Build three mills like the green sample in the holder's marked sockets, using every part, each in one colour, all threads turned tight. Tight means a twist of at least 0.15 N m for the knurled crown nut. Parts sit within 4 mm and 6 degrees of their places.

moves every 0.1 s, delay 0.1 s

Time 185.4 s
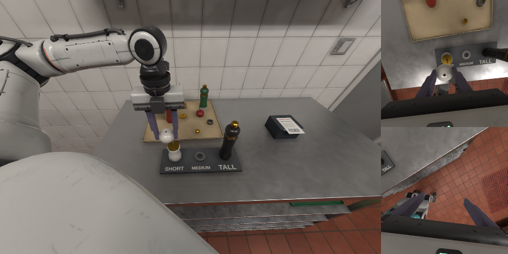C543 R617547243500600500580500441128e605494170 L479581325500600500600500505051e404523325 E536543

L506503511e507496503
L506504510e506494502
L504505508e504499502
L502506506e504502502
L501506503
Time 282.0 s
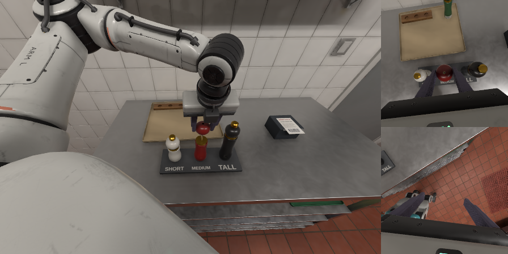C543 R617547243500600500580500441128e605494170 L510578332498592539600500505052e441506332 E536543

L500506500
L500506500
L500506500
L500506500
L500506500
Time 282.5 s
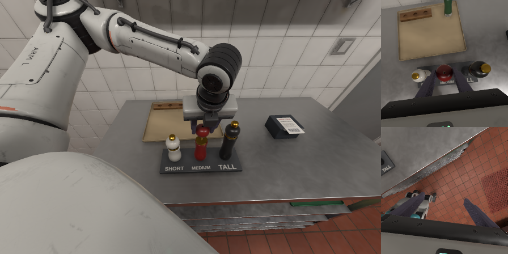C543 R617547243500600500580500441128e605493170 L509582332498592539600500505052e441506332 E536543

L500504500
hold
hold
hold
L500506500
L500512500
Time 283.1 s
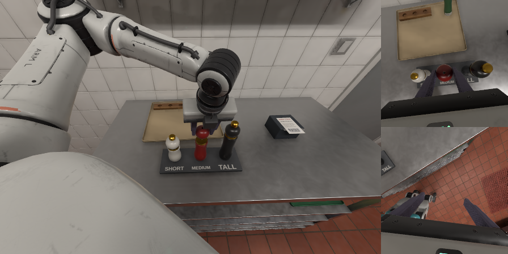C543 R617547243500600500580500441128e605494170 L510583332498592539600500505052e442507333 E536543

L499512500
L499509499
L500508499
L501507500
L500504500
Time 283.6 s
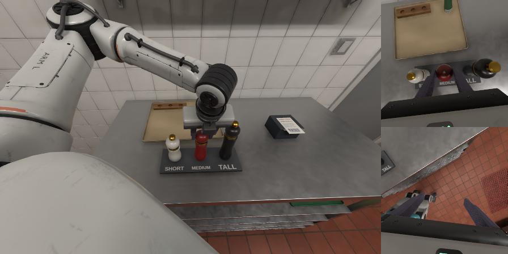C543 R617547243500600500580500441128e605494170 L509589332498592539600500505052e443510334 E536543

L500502500
hold
hold
L500502501500500500516
hold
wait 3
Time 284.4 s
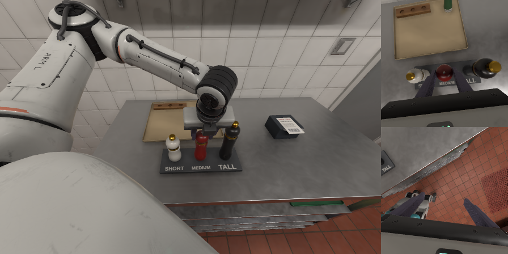C543 R617547243500600500580500441128e605494170 L509589332498592539600500505052e443510334 E536543

hold
L499495499
L499486499
L497475503
L492465508501498500500e485485493
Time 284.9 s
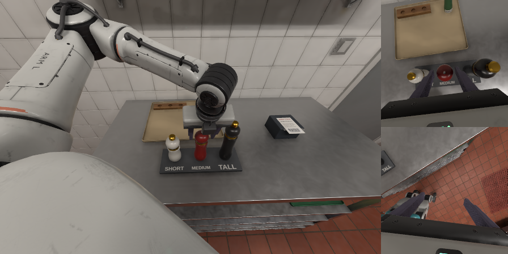C543 R617547243500600500580500441128e605494170 L509587332498592539600500505068e442509334 E536543

L482463516502495500500
L473467523503493501500
L469474527503492501500
L470478527503491501500
L475482523503493501500
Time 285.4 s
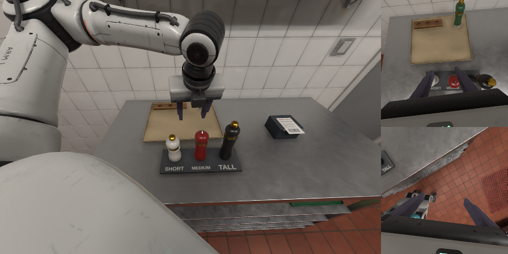C543 R617547243500600500580500441128e605494170 L498570342494591542599500515068e429505330 E536543

L482487516502495501500e486499495
L490493508
L496497503501499500500
hold
hold
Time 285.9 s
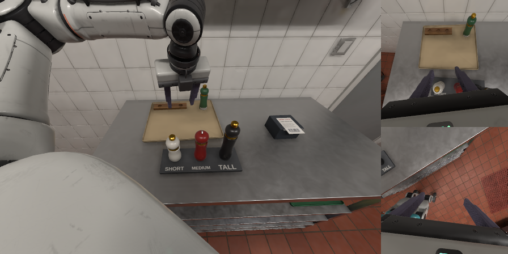C543 R617547243500600500580500441128e605494170 L490564349490589544597500523068e422506328 E536543

hold
B500500497
B500500486
B500500472
R501500499 L502500500 B500500458
R501500498 B500500446
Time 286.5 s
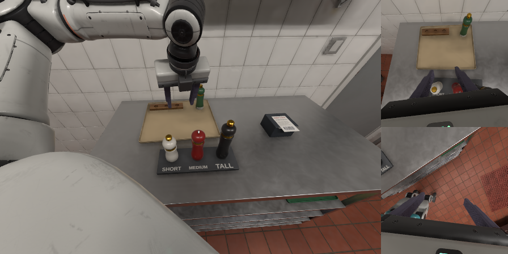C543 R617547243500600500580500441128e605494170 L490564349490589544597500523068e422506328 E536543

B500500437
B500500431
B500500429
L501499499 B500500429
B500500433
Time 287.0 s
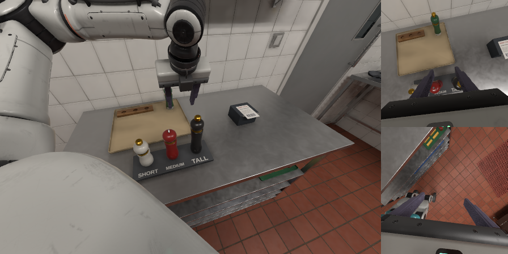C543 R617547243500600500580500441128e605494170 L490564350490589544597500523068e422506328 E536543

L500500500 B500500440
B500500450
B500500463
L499500500 B500500477
R499500501 L498500500 B500500490
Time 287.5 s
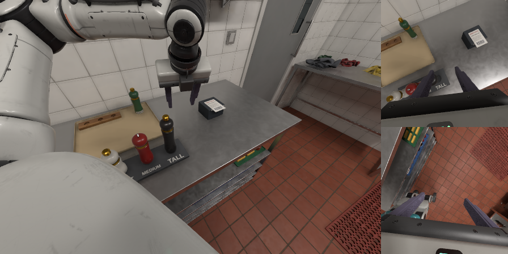C543 R617547243500600500580501441128e605494170 L491564349490589544597500523068e423506328 E536543

R499500502
hold
hold
L500500500
hold
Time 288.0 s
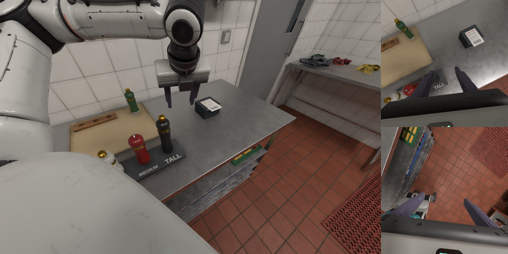C543 R617547243500600500580500441128e605494170 L490564349490589544597500523068e422506328 E536543

hold
L492502507501498500500
L483504515502495501500
L473507524502493501500
L465509531503491501500
L460509535504489501500
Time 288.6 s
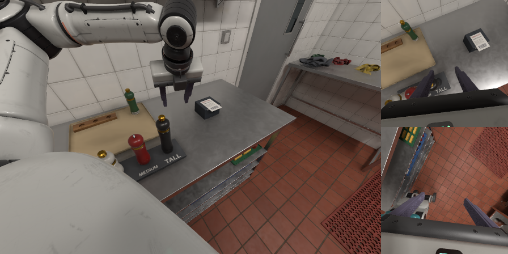C543 R617547243500600500580500441128e605494170 L483565356486588545596500529068e417509328 E536543

L459509536504489502500e479515494
L459510536504489502500e482511493
L459510536504489502500
L459509536504489503500
L459510536504489503500
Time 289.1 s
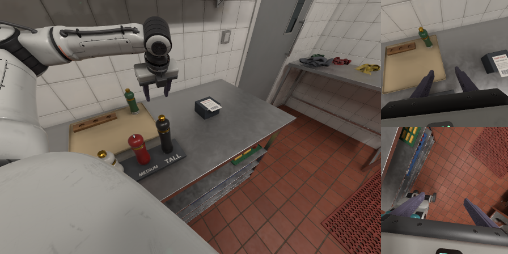C543 R617547243500600500580500441128e605494170 L461571376474585547588500548068e406518325 E536543

L460510536504489502500
L460509536504489503500
L459509536504489503500
L459509536504489503500e501501501
L459509536504489503500
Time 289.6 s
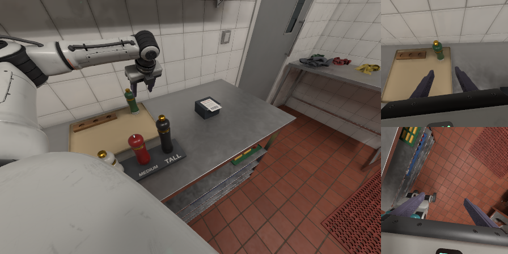C543 R617547243500600500580500441128e605494170 L438576395460580545575501566068e402524324 E536543

L461508536504489503500
L463510533504490503500
L467510530503491503500
L478511521502494502500
L489511512502497501500
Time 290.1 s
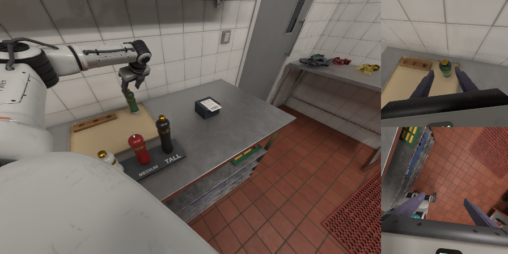C543 R617548243500600500580500441128e605494170 L417582414447575539560501580068e408525327 E536543

L497507505
L500502502
hold
hold
hold
L497506503
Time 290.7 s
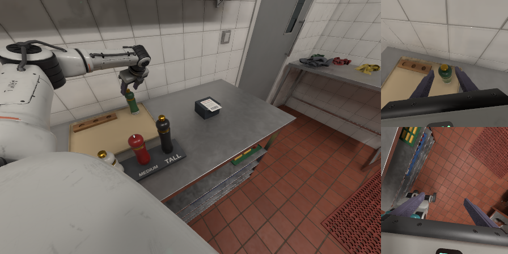C543 R617548243500600500580500441128e605494170 L414585417445574539558500581068e409526328 E536543

L494512505
L493516506
L493516506
L494514504
L496511503
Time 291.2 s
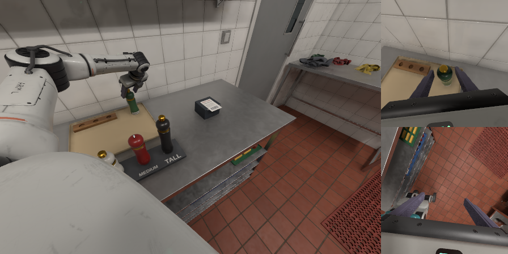C543 R617548243500600500580500441128e605494170 L410592420445574539558500582068e410528329 E536543

L498506501
L500502500
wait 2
L500500500500500500460
L500500500500500500460
L500500500500500500460
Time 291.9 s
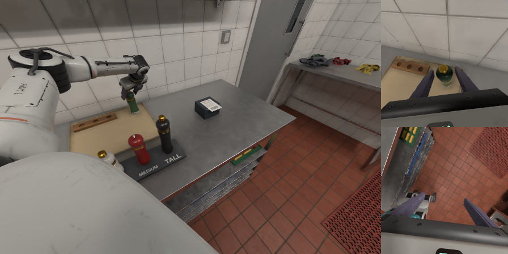C543 R617548243500600500580500441128e605494170 L410595420446574539558500581068e411529330 E536543

L500500500500500500460
L500500500500500500490
L500500500500500500490
L500498500500500500490
L500494500
L500493500
hold
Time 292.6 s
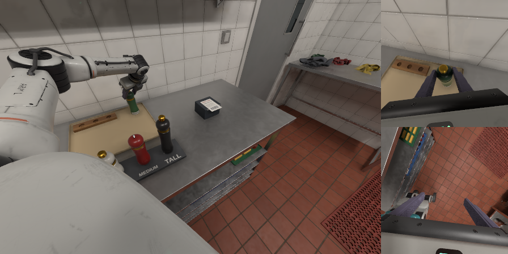C543 R617547243500600500580500441128e605494170 L409594420446575539558500581052e410529329 E536543

hold
hold
L497496495
L492496489
L488498484
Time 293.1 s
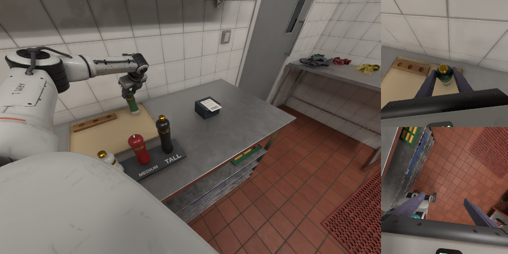C543 R617547243500600500580500441128e605494170 L409593419446574539558500581052e409528329 E536543

L486499483e479508487
L489500486e483508489
L493501490e490507494
L497502495e496504498
L499504498e499501499
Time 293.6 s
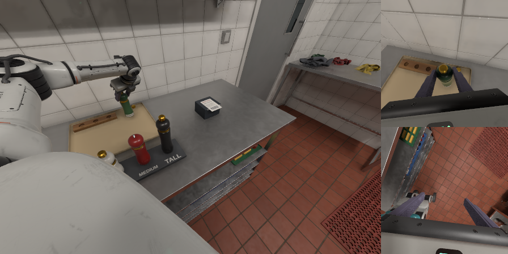C543 R617547243500600500580500441128e605494170 L403593412446574539558500581052e400532323 E536543

hold
L501500500
hold
hold
L500501500500500500516
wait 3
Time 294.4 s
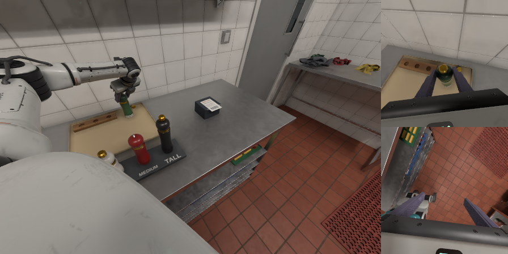C543 R617547243500600500580500441128e605494170 L402594412445574539558500582052e400532323 E536543

hold
hold
L501499499
L508496494501500501500
L516492489502500502500
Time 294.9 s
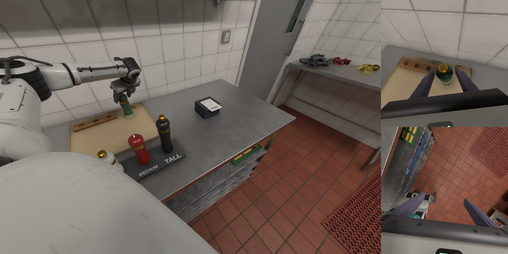C543 R617547243500600500580500441128e605494170 L403594411445574539558500582068e400532323 E536543

L524489483502500504500
L529487479502500505500
L525489482502500504500
L517493488502500502500
L508497494
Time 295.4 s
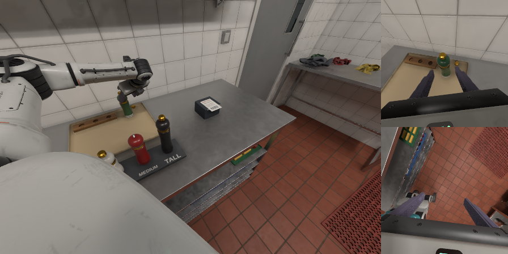C543 R617547243500600500580500441128e605493170 L416588402441568543558500581068e400531323 E536543

hold
L500500500
hold
L501500502500500500465
L504501509500499501500
L508502519501499502500
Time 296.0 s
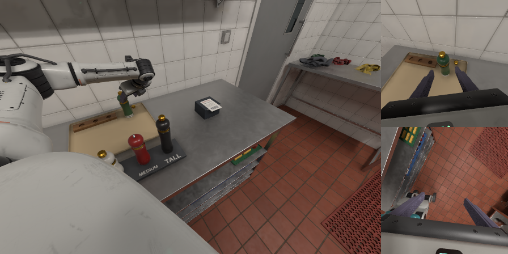C543 R617547243500600500580500441128e605494170 L417588402441568543558500581068e401531324 E536543

L513504530502498503500e532494519
L514505536503498504500e541495522
L509509535503498504500
L501514531502499503500
L491519524
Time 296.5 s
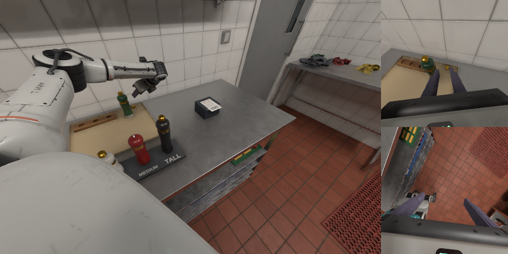C543 R617548243500600500580500441128e605494170 L423592419434562542555500584033e419530333 E536543

L482521517
L478522513501500500500
L478522512
L479522511
L480522510
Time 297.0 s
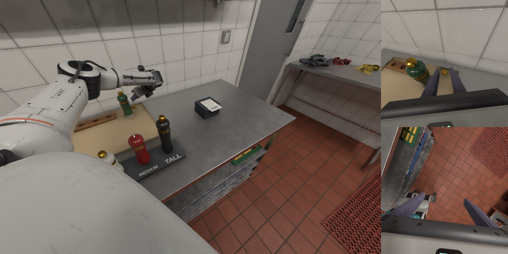C543 R617547243500600500580500441128e605494170 L413604427434562543554500584033e425536336 E536543

L483518509
L487513507
L493507504
hold
hold
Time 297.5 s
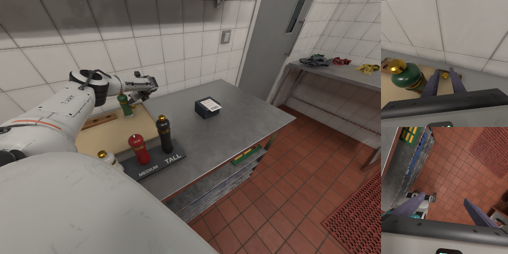C543 R617547243500600500580500441128e605494170 L406611431434562543555500584033e427542336 E536543

hold
hold
L497508501
L494515501
L494518502
L495517502
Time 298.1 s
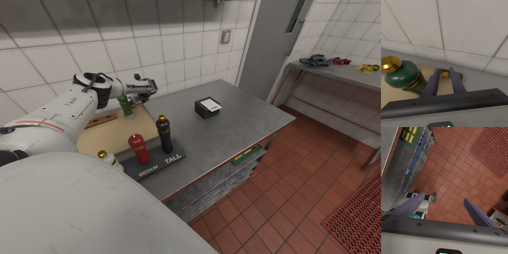C543 R617548243500600500580500441128e605494170 L404615431434561543555500584033e428544336 E536543

L497514501
L498511501
L499506501
hold
hold
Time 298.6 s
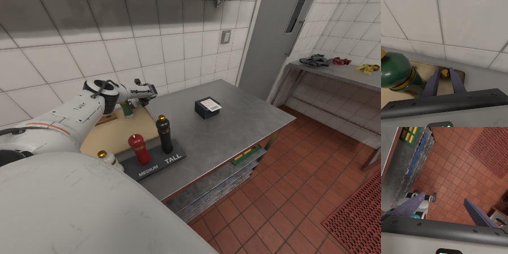C543 R617547243500600500580500441128e605494170 L403621432434561543555500584033e431549336 E536543

hold
L500500500500500500467
hold
hold
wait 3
L500495500
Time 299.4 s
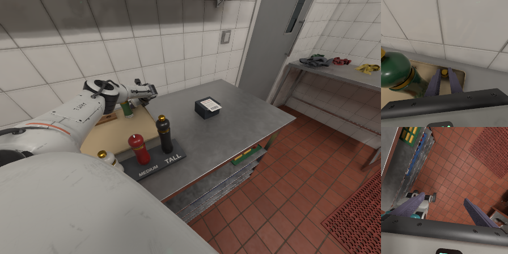C543 R617547243500600500580500441128e605494170 L403621432434562543555500584023e431549336 E536543

L500486500
L499474500e489479499
L499463500
L502456498
L505452495500500500500
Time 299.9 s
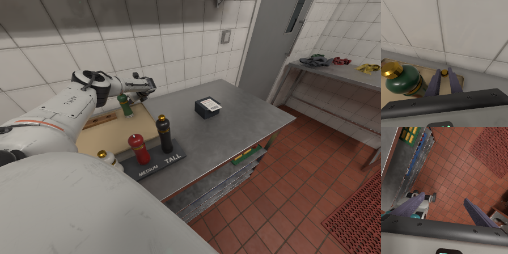C543 R617547243500600500580500441128e605494170 L403610432434561543555500584023e427541336 E536543

L510453490500501500500
L516456485
L522461480500501501500
L527467476500501501500
L528472474500501500500e491486494
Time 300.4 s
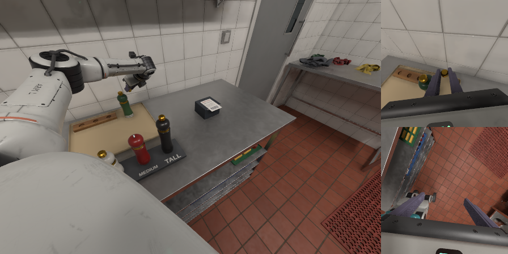C543 R617547243500600500580500441128e605493170 L410586426435562545557500582023e416530332 E536543

L527476475499501500500
L522482479499501500500
L516488485
L509494492
L504498497
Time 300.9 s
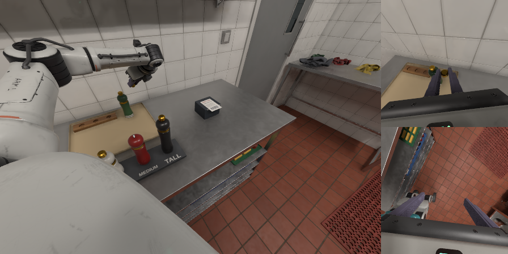C543 R617547243500600500580500441128e605494170 L423574414436562546559500581023e412525330 E536543

hold
hold
B500500501
B500500508
B500500521
L498500500 B500500535
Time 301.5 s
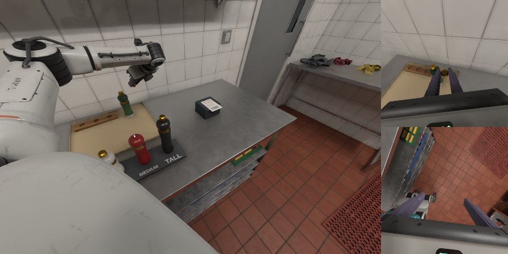C543 R617547243500600500580500441128e605494170 L424573413436562546558500581023e413524330 E536543

R499500501 B500500548
R499500502 L498500500 B500500559
B500500566
B500500570
L500500500 B500500571
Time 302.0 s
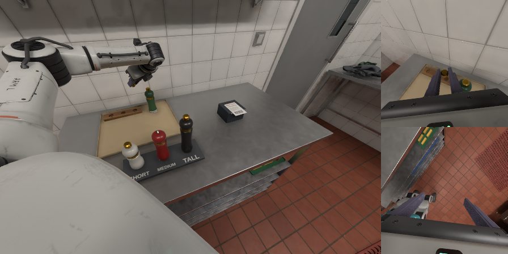C543 R617547243500600500580500441128e605493170 L423573413436562546558500581023e412525330 E536543

B500500569
B500500563
L500500499500500501500 B500500554
L501499499 B500500543
R501500499 L502499500 B500500529
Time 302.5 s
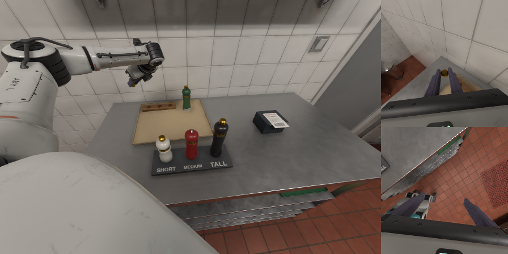C543 R617547243500600500580500441128e605493171 L423573413436562546559500581023e412525330 E536543

B500500515
R501500498 L502500500
hold
hold
hold
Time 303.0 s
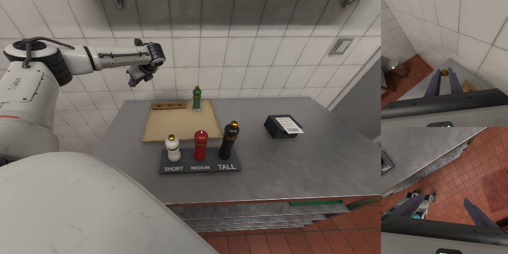C543 R617547243500600500580500441128e605494170 L424573413436561546559500581023e413524330 E536543

L501500499
L507499493
L516499485500501500500
L526499476500502500500
L533498469500502500500
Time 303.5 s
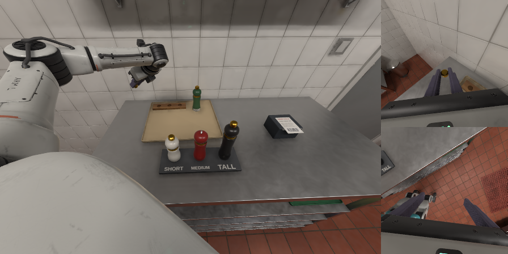C543 R617547243500600500580500441128e605494170 L429573408436561547559500580023e413524330 E536543

L537498465500502500500
L539498464499502500500e514493505
L539498463499502500500e518491506
L539498463500502500500e522488506
L540499463499502500500e527480505
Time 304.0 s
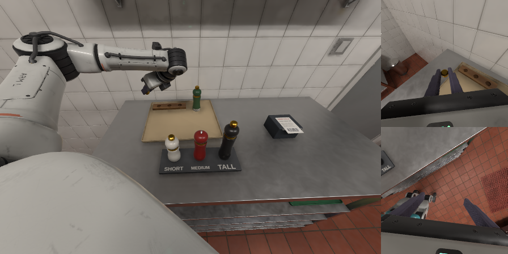C543 R617547243500600500580500441128e605494170 L449572389439561550563500577023e418522332 E536543

L540499463499502500500e533473503
L540498462499502500500e537469500
L540498462499502500500e539472498
L540498463499502499500e542472494
L540499463500502499500e545471490
